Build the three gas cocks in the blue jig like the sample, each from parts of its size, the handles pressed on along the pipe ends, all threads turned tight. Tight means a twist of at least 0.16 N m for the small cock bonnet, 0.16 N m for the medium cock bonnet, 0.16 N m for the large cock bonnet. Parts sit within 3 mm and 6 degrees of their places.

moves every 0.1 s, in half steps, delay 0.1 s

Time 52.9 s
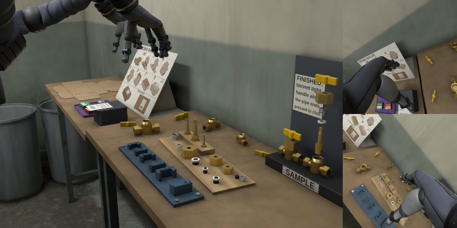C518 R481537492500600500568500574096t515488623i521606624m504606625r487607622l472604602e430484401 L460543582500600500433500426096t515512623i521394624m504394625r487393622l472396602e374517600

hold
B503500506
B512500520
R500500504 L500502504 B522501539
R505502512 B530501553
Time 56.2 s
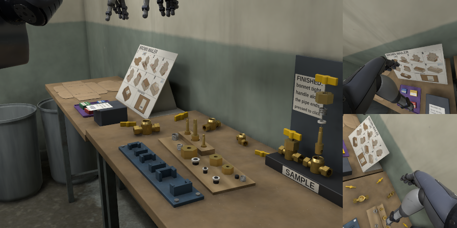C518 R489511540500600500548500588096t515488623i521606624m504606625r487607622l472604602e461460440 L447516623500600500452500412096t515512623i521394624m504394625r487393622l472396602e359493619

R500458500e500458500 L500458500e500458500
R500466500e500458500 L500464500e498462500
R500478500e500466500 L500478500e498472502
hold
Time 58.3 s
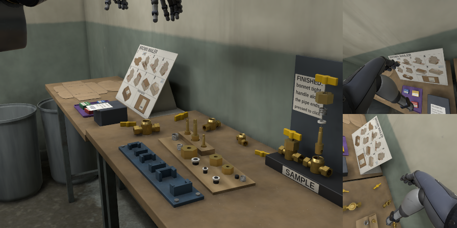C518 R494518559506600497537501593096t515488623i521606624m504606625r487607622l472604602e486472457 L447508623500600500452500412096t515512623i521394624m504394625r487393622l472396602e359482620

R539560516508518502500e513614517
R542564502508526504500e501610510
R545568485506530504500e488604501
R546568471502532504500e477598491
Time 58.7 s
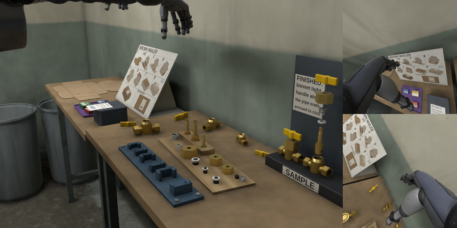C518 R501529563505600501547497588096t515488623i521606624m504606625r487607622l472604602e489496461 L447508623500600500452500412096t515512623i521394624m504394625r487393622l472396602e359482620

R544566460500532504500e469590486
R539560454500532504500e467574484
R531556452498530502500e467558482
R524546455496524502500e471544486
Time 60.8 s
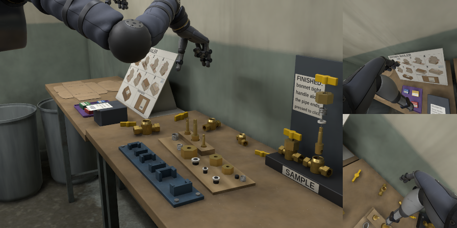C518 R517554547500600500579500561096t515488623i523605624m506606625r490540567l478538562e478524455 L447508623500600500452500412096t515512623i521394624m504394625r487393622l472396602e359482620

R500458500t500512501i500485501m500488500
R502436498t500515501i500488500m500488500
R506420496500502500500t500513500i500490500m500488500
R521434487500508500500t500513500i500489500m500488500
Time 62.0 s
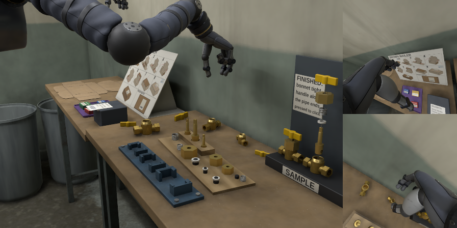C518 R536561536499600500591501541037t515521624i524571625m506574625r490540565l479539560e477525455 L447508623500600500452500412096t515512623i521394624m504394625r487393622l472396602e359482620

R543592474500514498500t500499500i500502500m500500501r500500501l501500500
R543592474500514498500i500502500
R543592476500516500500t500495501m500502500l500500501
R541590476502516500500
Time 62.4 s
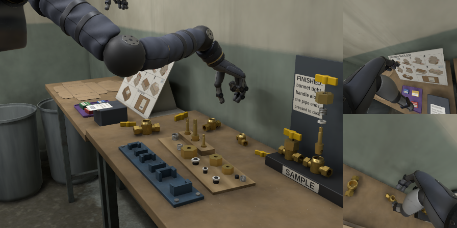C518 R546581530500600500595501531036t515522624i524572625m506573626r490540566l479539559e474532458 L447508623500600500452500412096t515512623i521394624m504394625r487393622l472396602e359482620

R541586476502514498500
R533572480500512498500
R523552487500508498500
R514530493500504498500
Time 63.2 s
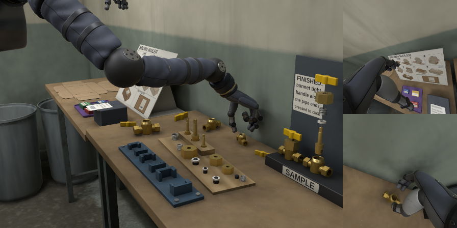C518 R555601525500600500598500520038t515520624i524573625m506573625r490540566l478539560e472540466 L447508623500600500452500412096t515512623i521394624m504394625r487393622l472396602e359482620

hold
R500514498
R500530498
R498536500500502500500
R498532500
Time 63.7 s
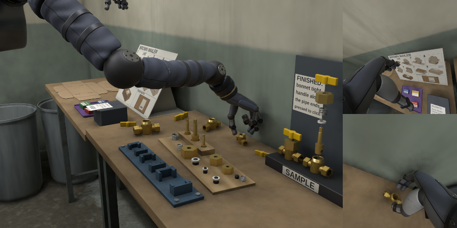C518 R555604525500600500598500520038t515520624i524573625m506573625r490540566l478539560e471542467 L447508623500600500452500412096t515512623i521394624m504394625r487393622l472396602e359482620

R500518500
hold
R498500498
hold
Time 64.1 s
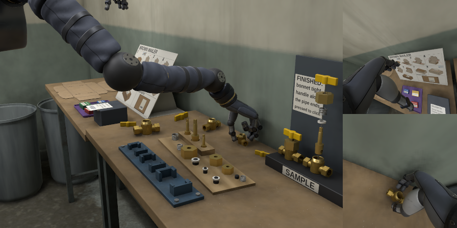C518 R555609525500600500598500520038t515520624i524573625m506573625r490540566l478539560e471543469 L447508623500600500452500412096t515512623i521394624m504394625r487393622l472396602e359482620

Rt500505500i500496500m500497500
Rt500506500m500496500
Ri500495500m500496500
Rt500504500i500495500m500496500
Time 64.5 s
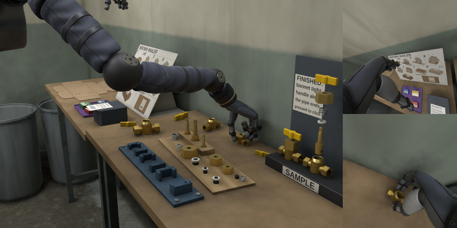C518 R555609525500600500598500520032t515524624i524570625m506571625r490540566l478539560e471543469 L447508623500600500452500412096t515512623i521394624m504394625r487393622l472396602e359482620

Rt500504500m500496500
Rt500504500i500495500m500496500
Rt500504500i500495500m500496500
Rt500498500i500495500m500496500
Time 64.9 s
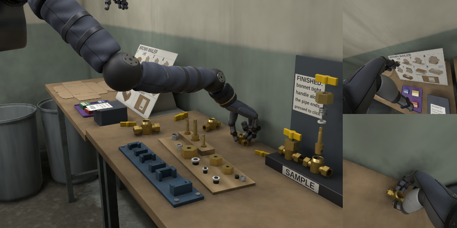C518 R555609525500600500598500520022t515528624i524565625m506566625r490540566l478539560e471543469 L447508623500600500452500412096t515512623i521394624m504394625r487393622l472396602e359482620

Rt500498500i500501500m500496500
Rm500496501
Rm500496501
Rt500502500i500499500m501500500
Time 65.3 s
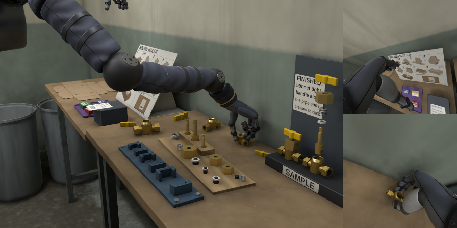C518 R555609525500600500598500520021t515526625i524563626m506562625r490540566l478539560e471543469 L447508623500600500452500412096t515512623i521394624m504394625r487393622l472396602e359482620

Rt501511498i499494499m500497498r500500499l501500499
Rt501517496i499491498m500494497r500500497l501500497
R500496500t501515496m499493497
R500480500t501516495i499492497m500492496r500500497l501500497
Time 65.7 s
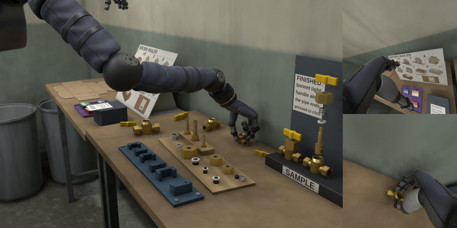C518 R555609525500600500598500520018t515529624i524563626m506561625r490540565l479539559e471543469 L447508623500600500452500412096t515512623i521394624m504394625r487393622l472396602e359482620

R500458500t502519493i498490496m500491495r500500497l501500497
R500436500t502520493i498489496m500490495r500500497e515472475
R498420500t502522492m499490495r500500497l500500498
R498412500t502525491i498488496m499488495r500500497l500500498
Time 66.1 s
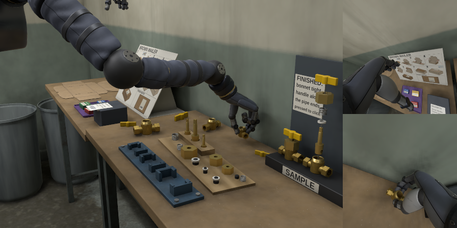C518 R555601524500600500598500519017t515530624i524562625m507560625r490540561l479539555e472540465 L447508623500600500452500412096t515512623i521394624m504394625r487393622l472396602e359482620

R494412500t503527489i498486495m499487494l500500498
R478416497500498502500t503528489r500501498l500501498
R458426492502494502500r500501498
R431456488502492500500i497485495m499486493l500501499
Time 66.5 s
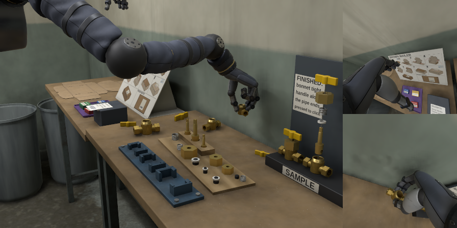C518 R553582524500600500598500520016t515530624i524562625m506560625r490540558l479540553e474533459 L447508623500600500452500412096t515512623i521394624m504394625r487393622l472396602e359482620

R411486483502492500500
R401512479504492502500r500501499l500501499
R401526479504490502500
R401532479504490502500
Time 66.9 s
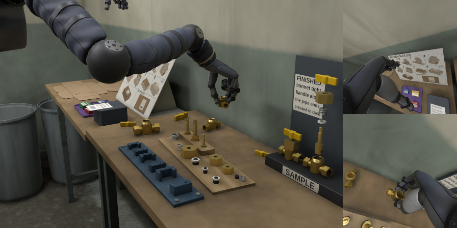C518 R538577521500600502597499525016t515530624i524562625m505560625r490540557l478541552e464535448 L447508623500600500452500412096t515512623i521394624m504394625r487393622l472396602e359482620

R401530481504492502500m500487494r499502499
R401530481502492502500e424506460
R401530481502490502500
R401530481504490504500
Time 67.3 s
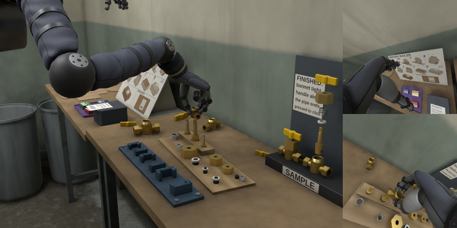C518 R517583516499600505595499531016t515530624i524562625m505560625r490542556l478541551e446539438 L447508623500600500452500412096t515512623i521394624m504394625r487393622l472396602e359482620

R401530481504490504500
R401530481502490502500
R401530481502490502500
R405528483504492502500
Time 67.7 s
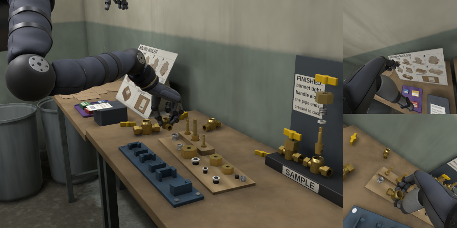C518 R495590512497600507592500539016t515530624i524562625m506560625r490543556l478541551e427538430 L447508623500600500452500412096t515512623i521394624m504394625r487393622l472396602e359482620

R413528483504492502500
R439532487502494502500
R468534494e474496499
R488524499
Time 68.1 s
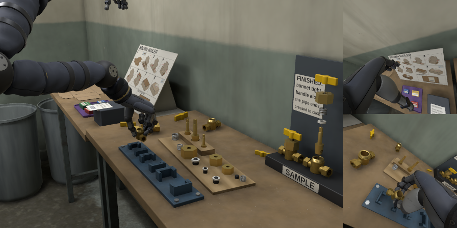C518 R474597507496599509590500544016t515530624i524562625m506560625r490543556l478541551e410534427 L447508623500600500452500412096t515512623i521394624m504394625r487393622l472396602e359482620

hold
hold
hold
hold
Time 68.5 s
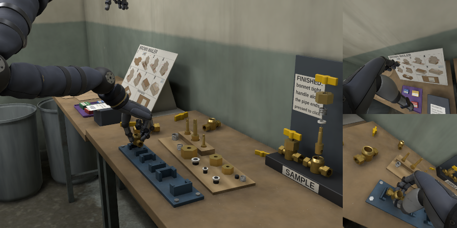C518 R473600507495599509590500545016t515530624i524562625m506560625r490543556l478541551e409534427 L447508623500600500452500412096t515512623i521394624m504394625r487393622l472396602e359482620

hold
R500504500504500500500t502528489i497485494
R500510500508500498500
R498514498
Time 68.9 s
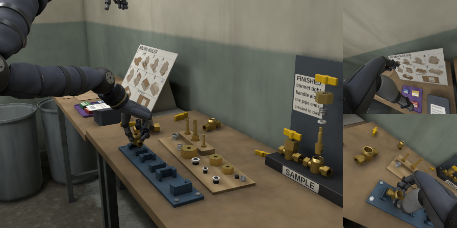C518 R473601507495599510589500545016t515530624i524562625m506560625r490543556l478541551e408534427 L447508623500600500452500412096t515512623i521394624m504394625r487393622l472396602e359482620

R498514498
R500508498502500500500
R502502496500500500500
R500504500492500496500
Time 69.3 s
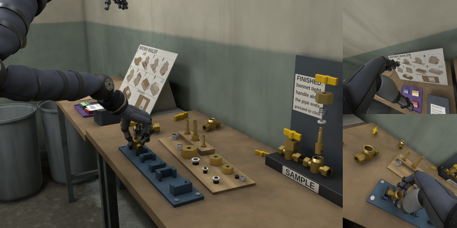C518 R473603507496599513589497545016t515530624i523562625m506560625r490543556l478541551e407535427 L447508623500600500452500412096t515512623i521394624m504394625r487393622l472396602e359482620

R498508504484500493500
R498512504486500493500
R498512502
R498510500498500498500
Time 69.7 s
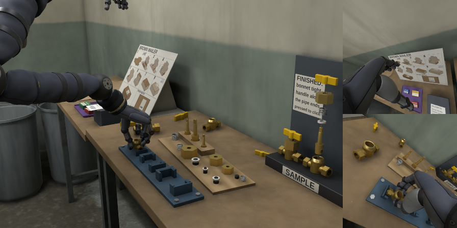C518 R473605507500600505589498545016t515530624i523562625m506560625r490543556l478541551e405539430 L447508623500600500452500412096t515512623i521394624m504394625r487393622l472396602e359482620

hold
R500500500
hold
Rt501521493i499488496m500491496
Rt500507498i500496499m500497499
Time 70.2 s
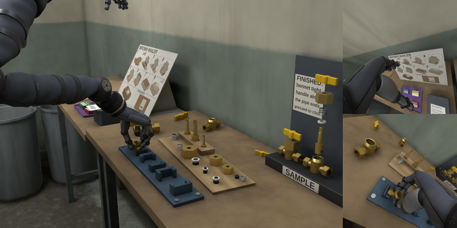C518 R473606507501600504589497545016t515530624i523562625m506560625r490543556l478541551e404540431 L447508623500600500452500412096t515512623i521394624m504394625r487393622l472396602e359482620

Rt500499500i500501500m500501500
Rt500498500i499502500m500502500
Rt500497500i499503500m500503500
Rt500496500i499504500m500504500
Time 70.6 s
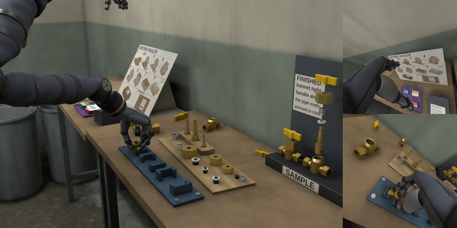C518 R473606507501600504589497545020t515528624i524564625m506562625r490543556l478541551e404540431 L447508623500600500452500412096t515512623i521394624m504394625r487393622l472396602e359482620

Rt500489500i500513500m500513500r500500503l500500503
Rt500487500i500515500m500516500r500499504l500499503
Ri501511500r500498507l501498506
Rr500499504l500499503
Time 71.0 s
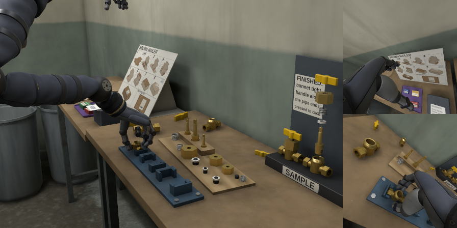C518 R473606507501600504589497545035t515521624i523572626m506571625r490543557l478541552e404540431 L447508623500600500452500412096t515512623i521394624m504394625r487393622l472396602e359482620

Rr500501503l500500503
Rr500500502l500500502
Rr500500502
hold
R500496500r500500501l501500501
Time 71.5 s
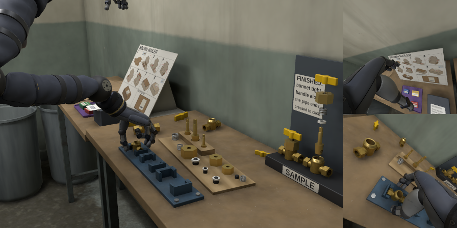C518 R473606507501600504589497545052t514513624i524580625m506580625r490541564l478540558e404540431 L447508623500600500452500412096t515512623i521394624m504394625r487393622l472396602e359482620

R500480500m501500500r500499501
R500462500
R500450506500494500500r500499501l500499501
R501448516500486500500
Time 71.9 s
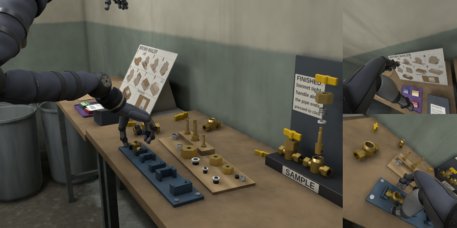C518 R473602507501600504589497545052t514513624i524580625m506580625r490541565l479540559e404538430 L447508623500600500452500412096t515512623i521394624m504394625r487393622l472396602e359482620

R504466536498468500500
R507488556498452502500
R508498564498444502500
R508498566498442500500
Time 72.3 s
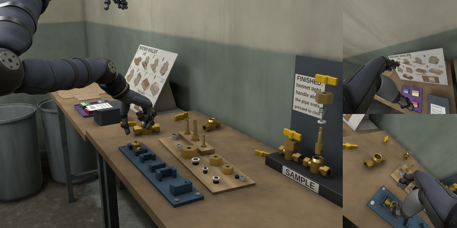C518 R473595513501600503580498560052t514513624i524580625m507580625r490540566l478539560e420533426 L447508623500600500452500412096t515512623i521394624m504394625r487393622l472396602e359482620

R508496564500442500500e645454516
R506496564500442500500e648444530
R506496566500442500500e645438548
R506496564500444500500e640430564
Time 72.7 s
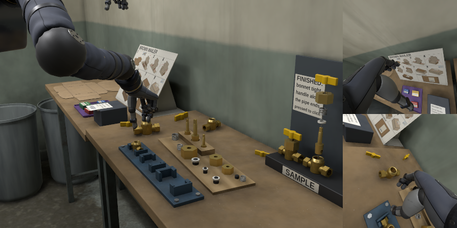C518 R474594529499600502542499591052t514513624i524580625m507580625r490540566l478539560e451524430 L447508623500600500452500412096t515512623i521394624m504394625r487393622l472396602e359482620

R505498560500448500500
R505498556500452500500
R505496550500456498500e578450576
R508496542500462498500e539490552
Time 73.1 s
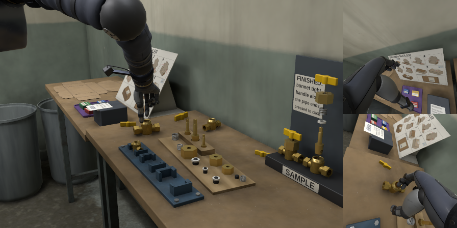C518 R475594542499600500503500600052t514513624i524580625m507580625r490540566l478539560e479508447 L447508623500600500452500412096t515512623i521394624m504394625r487393622l472396602e359482620

R506496538500466500500e514526533
R504504532500470500500e497552522
R499520526502476500500e489560517
R499522516502486500500
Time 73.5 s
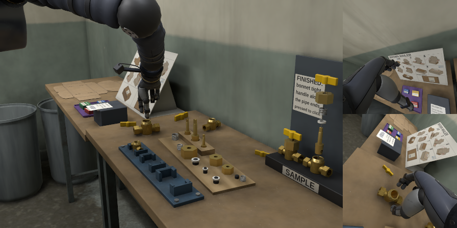C518 R476594550500600499477500597052t514513624i524580625m507580625r490540566l478539560e483512456 L447508623500600500452500412096t515512623i521394624m504394625r487393622l472396602e359482620

R498512506500494500500
hold
hold
R500498500
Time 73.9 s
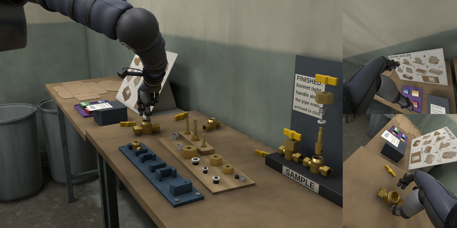C518 R476597553500600500470500595052t514513624i524580625m507580625r490540566l478539560e482518457 L447508623500600500452500412096t515512623i521394624m504394625r487393622l472396602e359482620

R500506502
R500518502
R500526500
R500528500
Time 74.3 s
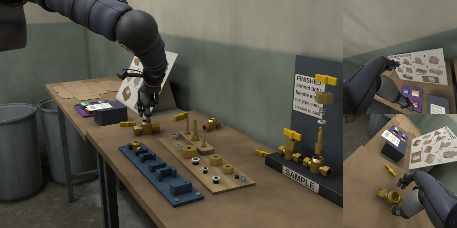C518 R476599553500600500470500596052t514513624i524580625m507580625r490540566l478539560e481520458 L447508623500600500452500412096t515512623i521394624m504394625r487393622l472396602e359482620

R500528502
R500526502
R498520500
hold
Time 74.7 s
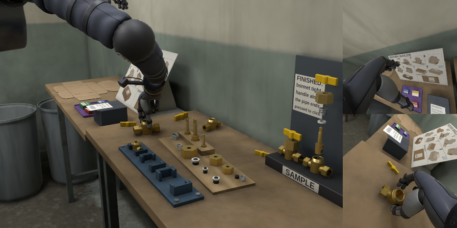C518 R476605553500600500470500595052t514513624i524580625m507580625r490540566l478539560e479525459 L447508623500600500452500412096t515512623i521394624m504394625r487393622l472396602e359482620

hold
hold
hold
Rt501504500i500496500m500496500
Rt501505500i500495500m500495500
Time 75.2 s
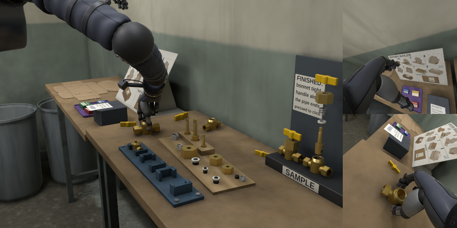C518 R476606553500600500470500596052t514513624i524580625m507580625r490540566l478539560e479525459 L447508623500600500452500412096t515512623i521394624m504394625r487393622l472396602e359482620

Rt500505500i500495500m500495500
Rt500504500i500495500m500495500
Rt500504500i500495500m500495500
Ri500495500m500495500
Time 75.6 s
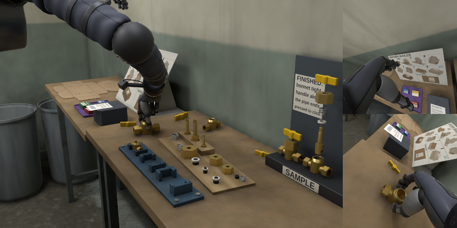C518 R476606553500600500470500596041t515518624i524574625m507574625r490540566l478539560e479525459 L447508623500600500452500412096t515512623i521394624m504394625r487393622l472396602e359482620

Rt500503500i500494500m500495500
Rt500504500i500494500m499500500
Rt499500500i500499500m500499500
Rt501512498i499495498m500494498r500500499l501501499
Rt502523494i498490497m500489496r500500497l501500497
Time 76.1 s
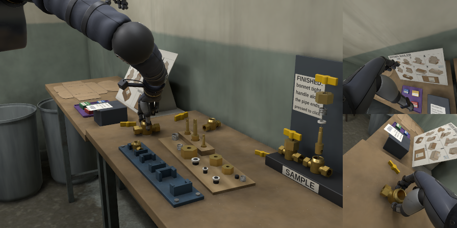C518 R476606553500600500470500596034t515520624i524568626m506570626r490540566l478539560e479525459 L447508623500600500452500412096t515512623i521394624m504394625r487393622l472396602e359482620

hold
R500496500t502522494i498488497m499488496r500500497l501500497
R500480500t502523494r500500497l501501497
R502460498500502500500t502524493i498487496m500487496
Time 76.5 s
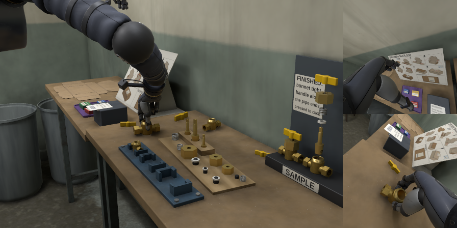C518 R476606553500600500470500596031t515523624i524568625m506569625r490540562l479539556e479525459 L447508623500600500452500412096t515512623i521394624m504394625r487393622l472396602e359482620

R507448478500510500500t503528492i498486496m500487495r500500497l500500498
R508446458500518500500t503531490i498484495m500485494r500501497l500500498
R508464456500518500500l500500498
R506486464500514502500r500501498l500501498e525416509
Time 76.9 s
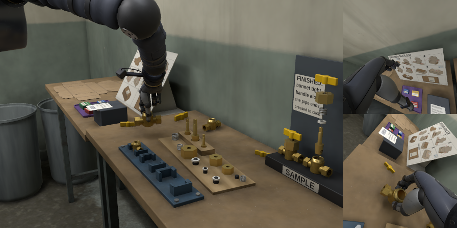C518 R478595547500600500479500598030t515523624i524567625m506569625r490540559l479540553e483511455 L447508623500600500452500412096t515512623i521394624m504394625r487393622l472396602e359482620

R506498468500512502500r500501498e525426521
R508500471500514500500e526428529
R506498472500512500500
R504496468500512502500r499501499l500501499
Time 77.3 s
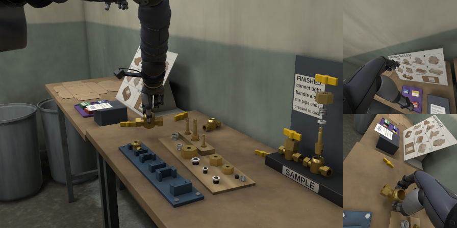C518 R480596540499600500489500599030t515523624i524567625m506569625r490541557l479540552e488494458 L447508623500600500452500412096t515512623i521394624m504394625r487393622l472396602e359482620

R504496468498512502500
R504496470498512502500
R504498470498512500500
R505498474500512500500
